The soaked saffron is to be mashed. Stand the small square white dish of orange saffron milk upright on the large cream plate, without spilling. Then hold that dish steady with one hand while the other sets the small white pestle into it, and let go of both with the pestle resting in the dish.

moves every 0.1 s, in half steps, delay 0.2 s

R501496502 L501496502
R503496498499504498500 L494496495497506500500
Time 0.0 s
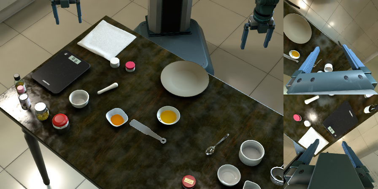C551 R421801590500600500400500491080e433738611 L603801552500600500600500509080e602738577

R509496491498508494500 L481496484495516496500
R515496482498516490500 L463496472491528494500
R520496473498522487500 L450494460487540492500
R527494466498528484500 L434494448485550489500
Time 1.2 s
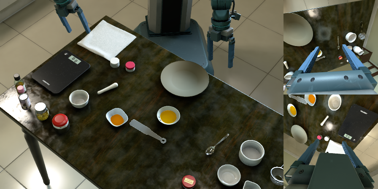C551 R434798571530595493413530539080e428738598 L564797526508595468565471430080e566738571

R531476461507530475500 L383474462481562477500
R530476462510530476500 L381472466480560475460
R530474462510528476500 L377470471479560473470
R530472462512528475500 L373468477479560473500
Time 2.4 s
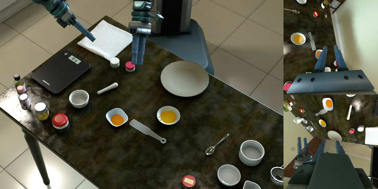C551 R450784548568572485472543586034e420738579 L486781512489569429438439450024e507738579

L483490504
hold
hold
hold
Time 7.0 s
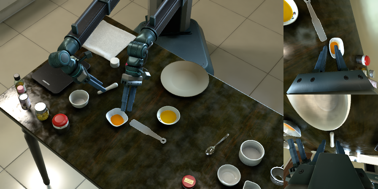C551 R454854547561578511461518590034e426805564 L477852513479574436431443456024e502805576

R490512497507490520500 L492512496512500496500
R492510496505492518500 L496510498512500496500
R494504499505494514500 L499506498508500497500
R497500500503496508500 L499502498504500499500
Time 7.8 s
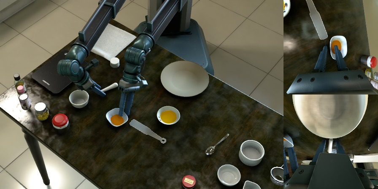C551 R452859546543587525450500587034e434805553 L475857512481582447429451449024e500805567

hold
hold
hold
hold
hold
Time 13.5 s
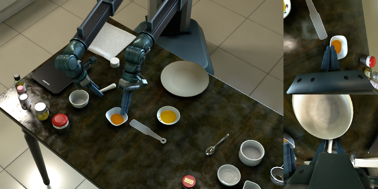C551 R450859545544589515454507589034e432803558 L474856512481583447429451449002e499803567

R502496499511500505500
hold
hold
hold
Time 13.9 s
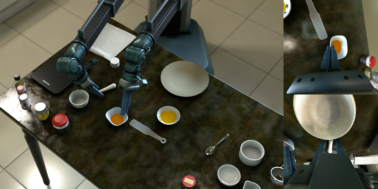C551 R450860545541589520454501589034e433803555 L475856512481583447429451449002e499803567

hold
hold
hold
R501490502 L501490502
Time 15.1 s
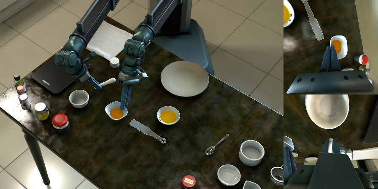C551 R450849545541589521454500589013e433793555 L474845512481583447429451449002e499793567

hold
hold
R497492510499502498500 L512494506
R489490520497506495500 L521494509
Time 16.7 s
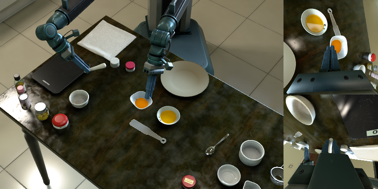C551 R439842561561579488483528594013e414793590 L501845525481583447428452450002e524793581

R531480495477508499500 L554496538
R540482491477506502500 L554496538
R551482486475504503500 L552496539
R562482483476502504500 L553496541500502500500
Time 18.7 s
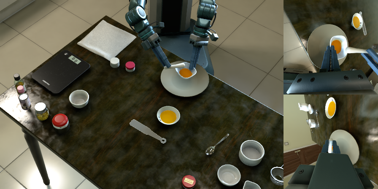C551 R524831555554562443461579548013e492793615 L548845565480583448426452453002e566793622

R501496502 L500496503500500500500
L500496503
hold
hold
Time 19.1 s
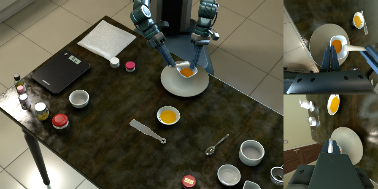C551 R528831556554561442460579546013e495793616 L549845566480583449425453453002e567793623

R501496504
hold
hold
hold
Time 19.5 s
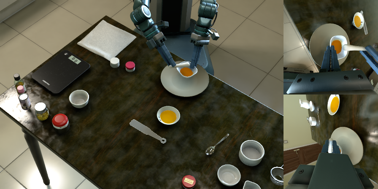C551 R528831556554561442460579546013e495793616 L549845566480583449425453453002e567793623

R501500502 L501500502
R501514502e499518498 L501514502e501518502
R501532502e499534498 L501532502e500534500
R498542501e499544498 L501544502e500544500
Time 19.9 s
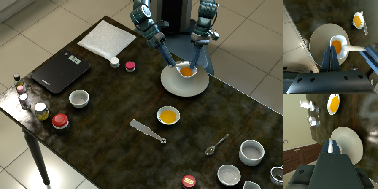C551 R528831556554561442460579546013e495793617 L549845566480583449425453453002e567793623

R500542503e499546498 L500542503e501546502
R501532502e500536500 L500532503e501536502
R501514502e499518498 Le500518500
Re499504498 L501500502
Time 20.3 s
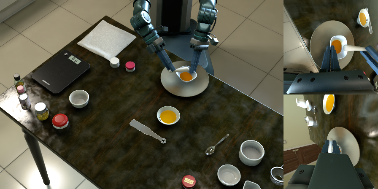C551 R528839556554561442460579546013e495801617 L549852566480583449425453453002e567801623

hold
hold
hold
R501498502 L500498500
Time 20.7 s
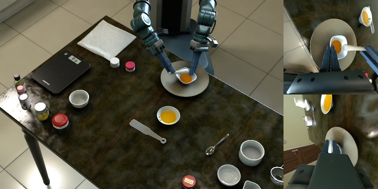C551 R528842556554561442460579546013e495803617 L549856566480583449425453453002e567803623

R501500502 L500500500
hold
hold
hold
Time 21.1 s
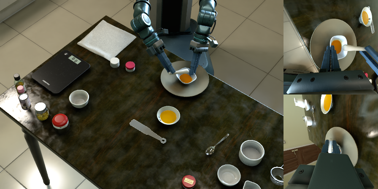C551 R528842556554561443460579546013e495803616 L549856566479583448425453453002e567803623

R512512506502500510500
R522526511505502518500
R520526511507504520500
R512520506506504515500
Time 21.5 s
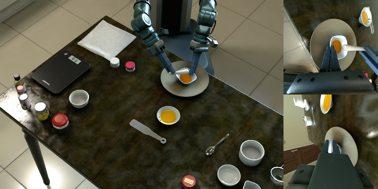C551 R529843556553563443458578546013e497804616 L549856566479583448426452453002e567804623

R505514504504502509500
R504510502503502508500
R505510504503500508500
R506510505503500508500
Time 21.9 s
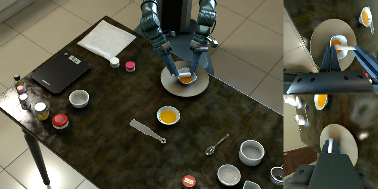C551 R531848557544570444451571551013e503804617 L549856566479583448426452453002e567804623

hold
hold
hold
R503504505501496504513
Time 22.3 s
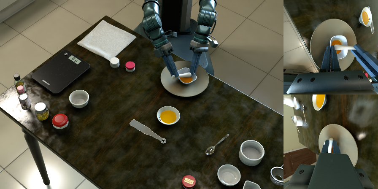C551 R532849557541572444450569553013e505804616 L549856566479583448426452453002e567804623

hold
hold
hold
hold
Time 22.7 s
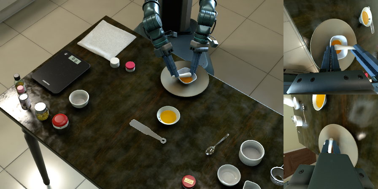C551 R532849557541572444450569553013e505804616 L549856566479583448426452453002e567804623

hold
R498496504499500498500
R496490508495500496500
R492482513491500494500
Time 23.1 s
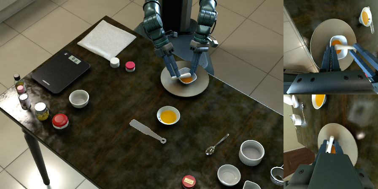C551 R532850558541573445448568552026e506804616 L549856566479583448426452453002e567804623

R488476518489500491500
R483470522488500489500
R482468523485500489500
R487472519487500492500 L498500501500500500514
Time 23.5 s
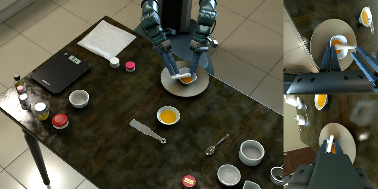C551 R531847560544569442451572549026e503804621 L549856566479583448426452453002e567804623

hold
R498494501499500498500
hold
L500500500
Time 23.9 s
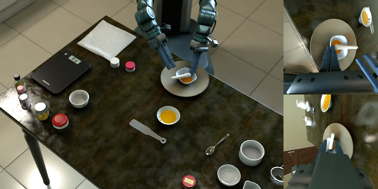C551 R528842564547561436456579542026e499804628 L549856566479583448426452453002e567804623

hold
L502494503497500500500
L505486507492500503500
L509478509486500505500
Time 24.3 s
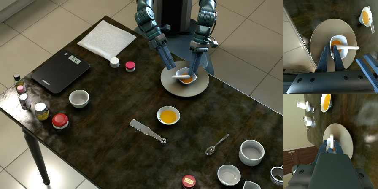C551 R528842563548561436456579543026e499804628 L549856566479583448425453453016e567804623

L514468510480500507500
R500496503500500500530 L514462510477500509540
L510458508475500510500
L503466505481500508500
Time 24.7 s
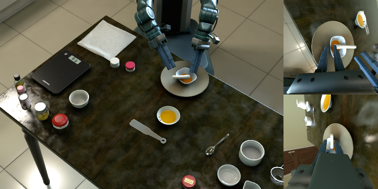C551 R528842563548561437456579543026e499804628 L550853567478579443427448457016e570804629

hold
L500492500
hold
hold
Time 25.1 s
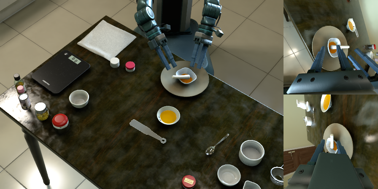C551 R528842563548561436456579543041e499804628 L552847568473568432430438465039e573804635

hold
hold
R501492502 L500492503
R501480502e500484500 L500480503e498484501
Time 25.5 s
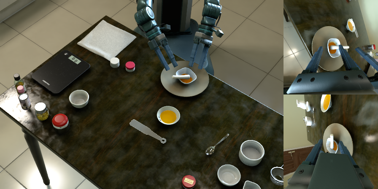C551 R528842563548561436456579543056e499804628 L552847568473568432430437465056e573804635

R501464502e500468500 L501464502e498468501
R501450502e498458501 L501450502e501458504
R500440503e498454504 L501440502e502454506
R500438503e496454505 L500438503e501454509
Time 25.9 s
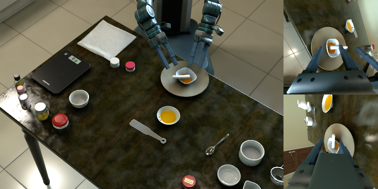C551 R528839563548561437456579543056e499800628 L552843568473568432430437465056e573800635

R500442503e498454504 L500440503502500499500e502454506
R501446502e500454500 L501444502e500454503
R501456502e502454496 L501454502e498454497
R501472502e502468496 L501472502e498468494
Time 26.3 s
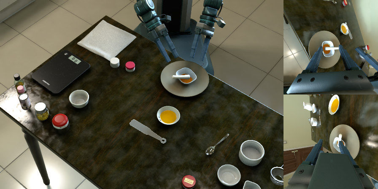C551 R528828563548559436457580541056e498790628 L552832568473567431431436466056e573790636

hold
hold
hold
hold
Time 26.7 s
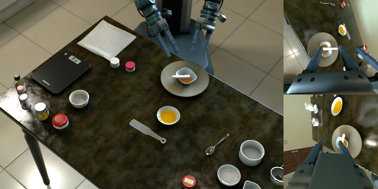C551 R528822563548561437456579543056e499784628 L552826568473568432430438465056e573784635

hold
hold
hold
hold
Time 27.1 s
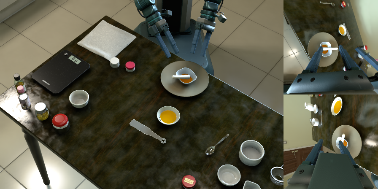C551 R528822563548561437456579543056e499784628 L552827568473568432430438465056e573784635

hold
hold
hold
hold
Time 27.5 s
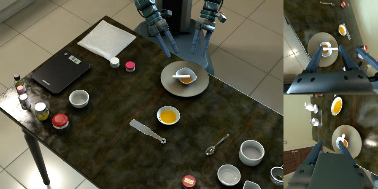C551 R528822563548561437456579543056e499784628 L552827568473568432430438465056e573784635

done
